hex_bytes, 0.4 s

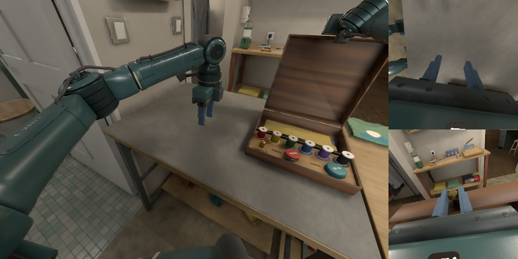R 502 42 609, 50 18 85, 86 1 -51, 21. L 40 279 424, -1 100 0, 50 0 86, 49. Base. Head 12 38. Camera 394, 0 61 79, 100 0 0

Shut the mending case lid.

8067F2641803777805DBB8008008008008008008E3800800800800800
